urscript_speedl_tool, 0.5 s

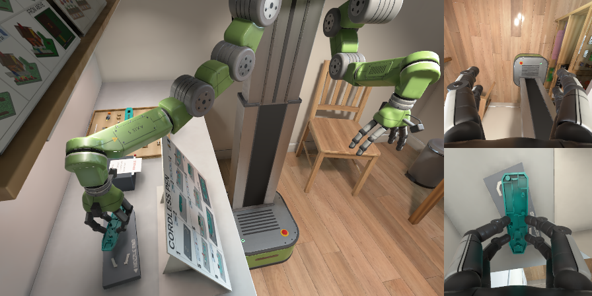R -273 622 409, 1 100 0, 100 -1 3, 22, tips 18 -19 146, 18 19 146, -18 19 146, -18 -22 146. L 521 476 626, 0 100 0, -97 0 -23, 126, tips 18 74 147, 18 -74 147, -18 -74 147, -18 74 147. Base. Camera 734, 3 63 78, 100 -5 0

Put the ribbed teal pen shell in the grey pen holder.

speedl(in_tool([-0.003, 0.002, 0.082, 0.00, 0.01, -0.56]), a=5) # right
rq_move(240) # right
set_thumb([0.000, 0.000, 0.000]) # right
set_index([0.000, 0.000, 0.000]) # right
set_middle([0.000, 0.000, 0.000]) # right
set_ring([0.000, 0.000, 0.000]) # right
speedl(in_tool([0.000, 0.000, 0.000, 0.00, 0.00, 0.00]), a=5) # left
rq_move(0) # left
set_thumb([0.000, 0.000, 0.000]) # left
set_index([0.000, 0.000, 0.000]) # left
set_middle([0.000, 0.000, 0.000]) # left
set_ring([0.000, 0.000, 0.000]) # left
set_base([0.000, 0.000, 0.000])
